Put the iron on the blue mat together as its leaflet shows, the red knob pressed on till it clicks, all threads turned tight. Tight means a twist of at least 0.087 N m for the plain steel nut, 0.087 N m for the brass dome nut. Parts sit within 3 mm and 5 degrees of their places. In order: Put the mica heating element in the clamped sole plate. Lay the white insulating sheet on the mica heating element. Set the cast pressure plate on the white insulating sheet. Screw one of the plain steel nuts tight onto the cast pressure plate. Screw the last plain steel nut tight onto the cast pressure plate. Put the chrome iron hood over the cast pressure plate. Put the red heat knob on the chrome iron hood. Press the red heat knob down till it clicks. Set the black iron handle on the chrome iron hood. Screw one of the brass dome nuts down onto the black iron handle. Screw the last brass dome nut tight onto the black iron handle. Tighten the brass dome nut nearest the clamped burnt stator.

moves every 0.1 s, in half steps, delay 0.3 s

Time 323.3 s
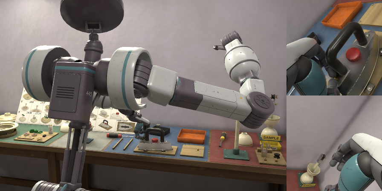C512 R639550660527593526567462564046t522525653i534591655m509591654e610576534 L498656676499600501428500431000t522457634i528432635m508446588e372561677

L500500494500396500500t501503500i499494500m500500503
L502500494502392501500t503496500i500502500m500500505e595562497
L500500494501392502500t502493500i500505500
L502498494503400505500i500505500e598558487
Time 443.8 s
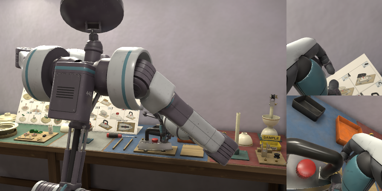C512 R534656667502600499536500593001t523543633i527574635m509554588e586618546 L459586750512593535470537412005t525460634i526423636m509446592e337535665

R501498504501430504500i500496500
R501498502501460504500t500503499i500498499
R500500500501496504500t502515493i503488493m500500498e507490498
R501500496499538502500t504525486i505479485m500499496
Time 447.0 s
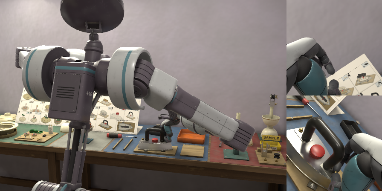C512 R534656668500600500500500600000t524546634i527570636m509554582e595607542 L459586750512593535470537412005t525460634i526423636m509446592e337535665

R499500498501608498500t500502499i500498499m500500502
R499498498501590498500t500499500i500501500
R498500499501546498500
R500502500499490498500t500498500i500502500e510488501
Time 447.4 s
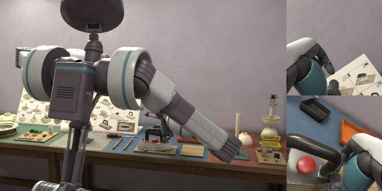C512 R534656667499600500562500578000t525546634i527570636m509554581e581623550 L459586750512593535470537412005t525460634i526423636m509446592e337535665

R501502502499436498500
R503500503498404499500t501494500i499505500
R504500501499394502500m500500505e580420447
R503500503501398504500t500501500i501495500m500500511
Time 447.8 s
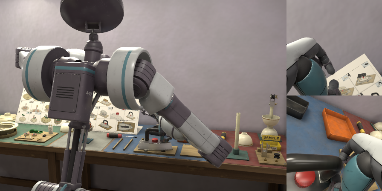C512 R534656667501600500553500585000t524544634i527572636m509554582e581622550 L459586750512593535470537412005t525460634i526423636m509446592e337535665

R501500502501408504500t500502500i501494499
R501500504501416504500t500502500
R501500502501442504500t500502499
R502498501t501511495i502491495m500500498
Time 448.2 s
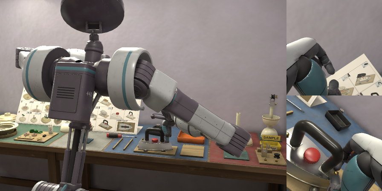C512 R534656668502600500491501600000t524543634i527571636m509554591e595607543 L459586750512593535470537412005t525460634i526423636m509446592e337535665

R501500498499520502500t503521489i504481488m500499496
R501500498500558500500t503524486i505477484
R499500496500580500500t503520489i504480487m500500496
R499500496500592500500t503521488i504479486m500500496e456560516
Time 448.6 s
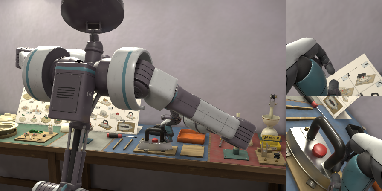C512 R534656668501600500473500596000t524545633i528570635m509554591e597603542 L460586750512593535470537412005t525460634i526423636m509446592e337535665

R499500498501602498500t503517491i504482489m500500497
R497500497501608496500t501506497i501494497m500499501
R497500497501602496500t500499500i500501500m500500503e416572565
R496500499501562498500
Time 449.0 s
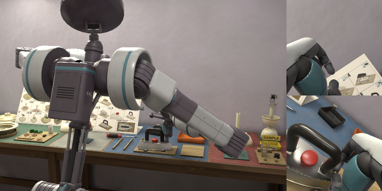C512 R534656667499600500547501588000t524546633i527570636m509553586e588616546 L459586750512593535470537412005t525460634i526423636m509446592e337535665

R498500499499514498500t500498500i500501500
R502500501499458498500i500501500
R504500501498414499500t501496500i500503500e572438448
R504500501499396502500t501496500i500504499
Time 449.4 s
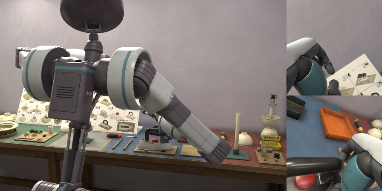C512 R534656667500600500572500569000t523545633i527571636m509554589e577625554 L459586750512593535470537412005t525460634i526423636m509446592e337535665

R503498503501394502500t501502500i500499499m500501504
R501500502501402504500t500506501i499499500e559424470
R501498504501412504500t500506500i499500500
R501498504501432504500t500505500
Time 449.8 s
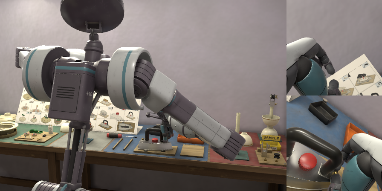C512 R534656667502600499515501599002t524542633i527574635m509554590e591611544 L460586749512593535470537412005t525460634i526423636m509446592e337535665

R501498504501464504500t500502498i501496498
R501500502501502504500t500503498m500500498
R500500500499542502500t500503497i501494498m500500497
R499500498500568500500t500504498m500500496
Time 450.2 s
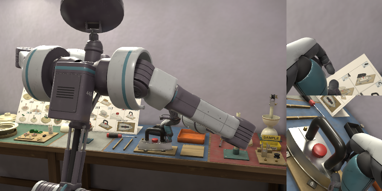C512 R534656668501600500467501594000t524546634i527574635m509555593e598601543 L459586750512593535470537412005t525460634i526423636m509446592e337535665

R499500498501584498500i501496498
R499500498501598498500t501505498i501495498m500500498e448568528
R499500498501606498500t502506497i501494497
R498500499501610496500i501493497m500500499
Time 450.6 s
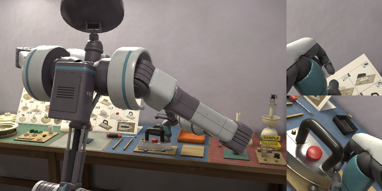C512 R534656667500600499510501600000t524546633i527572635m509555589e593609543 L459586750512593535470537412005t525460634i526423636m509446592e337535665

R496498499501586496500t501507497m500500499e426560559
R496498501499542496500t501508497i501493497
R498500501499512496500t501509496i501492496m500500499
R500500500
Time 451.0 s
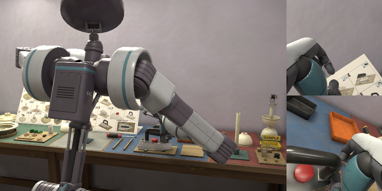C512 R534656667499600501574501567000t524546633i527571635m509555588e578624553 L459586750512593535470537412005t525460634i526423636m509446592e337535665

Rt503510495i502490495m500500499
Rt501505498i501495498
R500500500498496499500t499500500i500499500m500500501
R501500502498472499500t500499500i500501500m500500501
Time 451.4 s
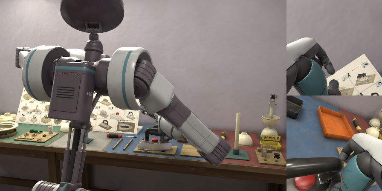C512 R534656667500600500577499563000t524546633i527571635m509555587e577625555 L459586750512593535470537412005t525460634i526423636m509446592e337535665

R501502502499432502500
R501502502499404502500t500498500i500502500e580430440
R504500501499394502500t500498500i500502500
R504498501501398504500t501500500i500496500m500500505
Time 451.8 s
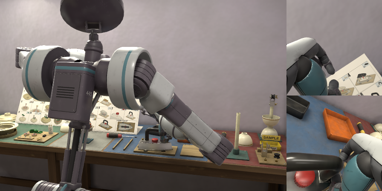C512 R534656667501600499560500580000t523545633i527572636m509555588e582621551 L459586750512593535470537412005t525460634i526423636m509446592e337535665

R503498503500408506500
R501500504500418506500i500499500
R501500502501446504500t501504498i501497497m499500500
R502500501t501506498i501496497m500500498
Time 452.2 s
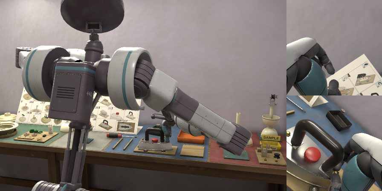C512 R534656668502600499490501599000t524544633i527571636m509554591e596605543 L460586750512593535470537412005t525460634i526423636m509446592e337535665

R501500498499524502500t500506498m500500497
R499500498499560502500i501495498m500500497
R499500498502578501500t500505498m500500497e472546502
R499500498501590498500t501506497i501494497
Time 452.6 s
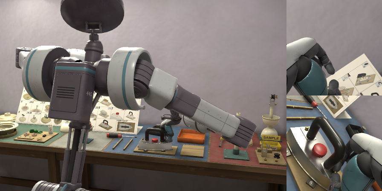C512 R534656668501600499474501596000t524546633i527571635m509555591e597602543 L459586750512593535470537412005t525460634i526423636m509446592e337535665

R499500498501600498500t501505498i501495498
R497500497501608496500t500502499i500498499m500500501
R497500497501604496500t500499500i500501500e417572567
R496500499501564496500
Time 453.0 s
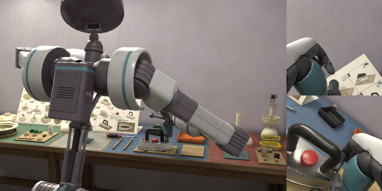C512 R534656667499600500547501588000t524546633i527571635m509555588e589615546 L459586750512593535470537412005t525460634i526423636m509446592e337535665

R498500501499514496500t500498500i500502500
R502502501497458497500i500502500
R504500501498414499500t501496500i500503500
R504500501499396502500e580420440
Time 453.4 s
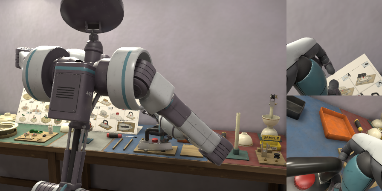C512 R534656667500600500572500569000t523545633i527572635m509555589e578624554 L459586750512593535470537412005t525460634i526423636m509446592e337535665

R501500502501394504500t501502500i500498500m500500504
R503498505501402504500t500506500i500495500
R501500502501412504500
R501498502501432504500t500504500i500495500m500500501
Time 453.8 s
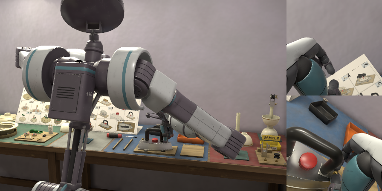C512 R534656667502600499515501599002t524542633i527574635m509555590e592610544 L460586749512593535470537412005t525460634i526423636m509446592e337535665

R501498502501464504500t501508495i501491495m500500499
R500500500501502504500t503519488i504481487m500499496
R501502498499542502500t505529479i506474479
R499500498500568500500m500500496
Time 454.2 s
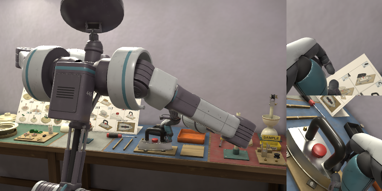C512 R534656668501600500467500594000t524546634i527570636m509555592e598600543 L459586750512593535470537412005t525460634i526423636m509446592e337535665

R499500496501584498500t506530480i506473480m500500496e466552511
R497500497501596498500m500500496
R497500497501606498500t503516491i503485491m500500499
R497502497502610499500t500500499i500500499m500500503e419580563
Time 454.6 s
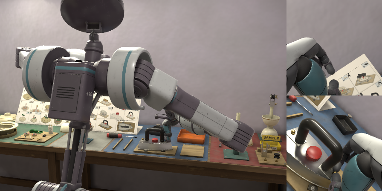C512 R534656668500600499510501599000t524546634i528570635m509554588e594608543 L459586750512593535470537412005t525460634i526423636m509446592e337535665

R497500497501586498500t500499500i501500500m500500503
R498500499t500499500i500501500
R499500502499484498500t500498500i500501500
R502502501499434498500t500498500i500502500
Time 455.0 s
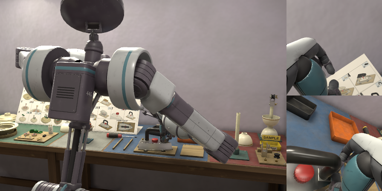C512 R534656667499600500574500567000t524546633i527571636m509554588e579623554 L459586750512593535470537412005t525460634i526423636m509446592e337535665

R504502501500404500500t501495500i500504500e576428441
R503500503499394502500
R501498502501398504500t500505500i499500500m500500505
R501500502500410506500i499499500
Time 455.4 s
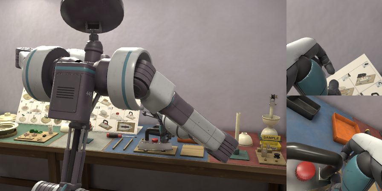C512 R534657667502600499543500590000t524543634i527573635m509554588e587616548 L459586750512593535470537412005t525460634i526423636m509446592e337535665

R501498504500420506500i499500500
R501498504501446504500t500500499i500499500
R503498503501478502500t502509495i502491496m500500498
R500502500499518502500t504520488i504480489m500500496e499504498
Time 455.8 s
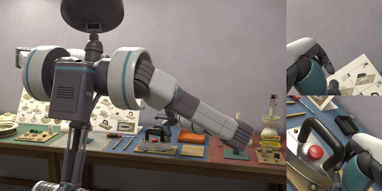C512 R534656668502600499471501596000t524546634i527574636m509554593e598602543 L459586750512593535470537412005t525460634i526423636m509446592e337535665

R500500500499554502500t505529480i506474481
R499498498500576500500t505527483i505477484m500500496
R497500497502590499500t505529481i505475482m500500496
R496500499502600499500m500500496
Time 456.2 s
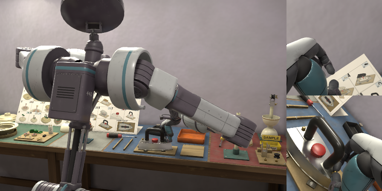C512 R535656668500600499485501599000t524547633i528571635m509554590e597602543 L459586750512593535470537412005t525460634i526423636m509446592e337535665

R498500499501608498500t506528480i506474481m500500496e427578558
R498500499501606498500m500500496
R498498501501570496500
R499498502499528496500m500500496
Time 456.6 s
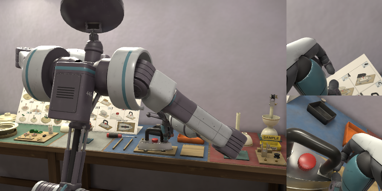C512 R534656667499600500562501578000t524547633i527571635m509554585e586617549 L459586750512593535470537412005t525460634i526423636m509446592e337535665

hold
hold
R500500500500500500500m500501498
hold
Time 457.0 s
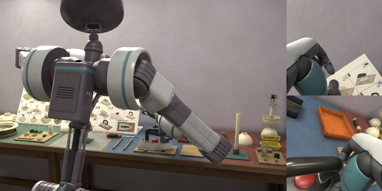C512 R534656666500600500577500563000t524547634i527571635m509554581e578624555 L459586750512593535470537412005t525460634i526423636m509446592e337535665

hold
hold
R501500502500498500500t505526482i505476483m500501500
R501498502500488500500t502512493i502488493
R503500505500452500500t500499500i500500501m500499500
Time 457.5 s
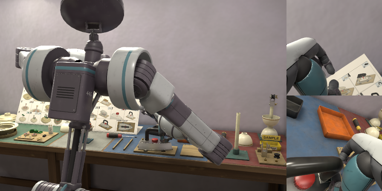C512 R534656666500600500577500563000t524548633i527571635m509555579e578624555 L459586750512593535470537412005t525460634i526423636m509446592e337535665

R503500505498414501500i500501500m500499500
R503500505499396502500e579422444
R501500504501394504500t501504498i500496498m500499514
R503500503501404504500i501495498m500499512
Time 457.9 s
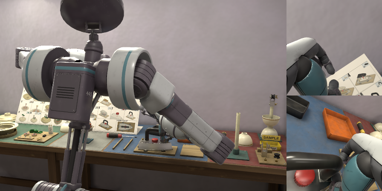C512 R534656667501600499560500580000t523546634i527571636m509555579e585618549 L459586750512593535470537412005t525460634i526423636m509446592e337535665

R503498505501416504500t501505498m500500509
R501498502501432504500i501495498m500501501
R501498502501460504500t501506498m500501499
R499500502499496504500i501494497m500500498
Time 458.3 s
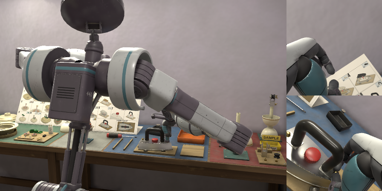C512 R534656668502600499483501598000t524546633i527571636m509554590e597603543 L459586750512593535470537412005t525460634i526423636m509446592e337535665

R500502500499538502500
R501502498502568501500t500507497i501493497e478536496
R499502498502584499500
R499502498501596498500t500508496i501492496m500500499
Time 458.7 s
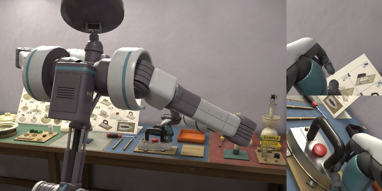C512 R534656668500600499472501596000t524547633i527571636m509554589e598602543 L460586750512593535470537412005t525460634i526423636m509446592e337535665

R499502498501604498500t501505498i501496498e434576547
R499502498501608496500t501500500i500499500m500500501
R498500499499590496500t500499500i500501500m500500501
R498500499499546498500t500499500
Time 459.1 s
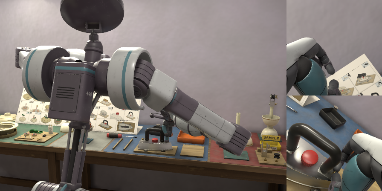C512 R534656667499600500545501589000t524547633i527571636m509554588e588615547 L459586750512593535470537412005t525460634i526423636m509446592e337535665

R500502500499490498500t500499500i500502500e510490501
R502502501499438498500t501498500i500502500
R503502503498406499500t501495500i500504500e575430445
R503498503499394502500
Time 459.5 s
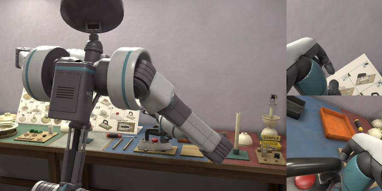C512 R534656667500600500572500569000t524546633i527572636m509554589e580622554 L459586750512593535470537412005t525460634i526423636m509446592e337535665

R501498502501396504500t500501500i500495500m500500504
R501500502501408504500t499501500i500494500
R501500504501418504500
R501500502501442504500t500503499i500498498e525456501
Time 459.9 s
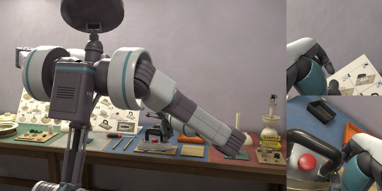C512 R534656667502600499508501600002t525541633i527575636m509554589e594607544 L460586749512593535470537412005t525460634i526423636m509446592e337535665

R502500501501474504500t501505498i501497497m500500499
R501500498499516502500t501506498i501496497m500500498
R499500496499552502500m500500497
R499500496502574501500i501495498m500500497
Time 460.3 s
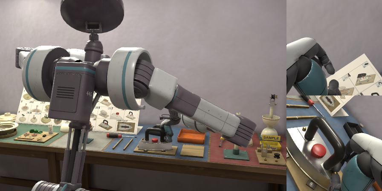C512 R534656668502600500467501594000t524544633i527570636m509554592e599599544 L459586750512593535470537412005t525460634i526423636m509446592e337535665

R499500496502588499500t501504498i501494497m500500497
R497500497501600498500
R497500497501608498500t500502499i500498499m500500501e429576556
R496498499501608496500t500499500i500501500
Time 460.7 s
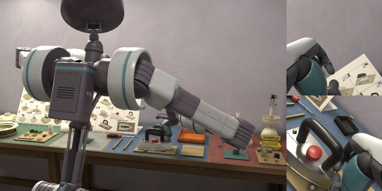C512 R535656667500600500515500599000t524546633i527571635m509554589e594608544 L459586750512593535470537412005t525460634i526423636m509446592e337535665

R496498499499572496500
R496500501499524496500t500499500i500502500
R500500500499468496500t500498500
R502500501499422498500t501497500i500503500e564442454
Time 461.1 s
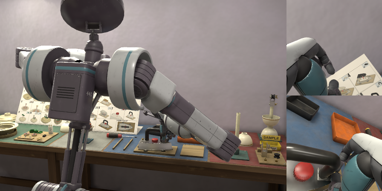C512 R534656667499600500575501566000t524545633i527571635m509554589e580622554 L459586750512593535470537412005t525460634i526423636m509446592e337535665

R504500501498398501500t501496500
R503500503499394504500t500501501i500499500m500500503
R501500504501402504500t500505501i500495500e557426463
R501498504501412504500
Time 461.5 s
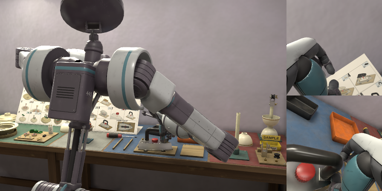C512 R534656667502600499547500588000t524543632i527573635m509554590e590613548 L459586750512593535470537412005t525460634i526423636m509446592e337535665

R501496504501426504500t500505500i500501500
R501498502501454504500t500506497i501494497
R502500501501490504500t502517490i503483490m500500497
R500502500501532502500t503521487i504479487m500499496
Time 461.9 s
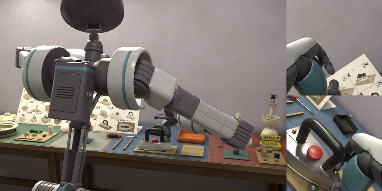C512 R534656668502600499479501598000t524546634i527571636m509554592e599600544 L459586750512593535470537412005t525460634i526423636m509446592e337535665

R499502498499562502500t503520487i503480487
R495502496500580500500t504522486i501478486m500500496
R497502497501594498500t505523486i503477485m500500496e455564524
R497502497501604498500m500500496
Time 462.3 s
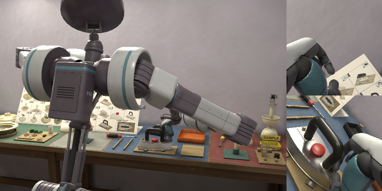C512 R535656668500600499489501599000t524547633i529571636m509553589e597602543 L460586750512593535470537412005t525460634i526423636m509446592e337535665

R496502499501608498500t504524485i505477484m500500496
R496500499501596496500i505476483e424568565
R498500499501556496500t505525484m500501497
R498500501499520498500
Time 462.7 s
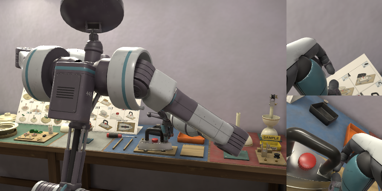C512 R534656667499600500559501581000t524547634i527570636m509553584e585617550 L459586750512593535470537412005t525460634i526423636m509446592e337535665

Rt505526483i505475482m500501498
R499500502
Rt503518490i503482489
R499500502500498500500t501504498i501495498m500500501
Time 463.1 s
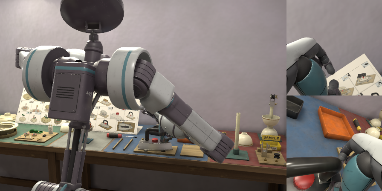C512 R534656666500600500577500563000t524547634i528570636m509555581e579622556 L459586750512593535470537412005t525460634i526423636m509446592e337535665

R499500502500496500500t500499500i501500500
R499500502500494500500i500501500
R499502502500482500500t500499500i500502500
R501502502500446500500t501498500
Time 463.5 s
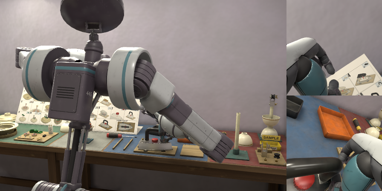C512 R534656667500600500576500564000t523546634i528570636m509555581e580622556 L459586750512593535470537412005t525460634i526423636m509446592e337535665

R503502503499412502500t501495500i500504500e571436444
R504500501499398502500t501494500i500504500
R504500501501400504500t500495500
R501500502501408504500t500499500m500499502
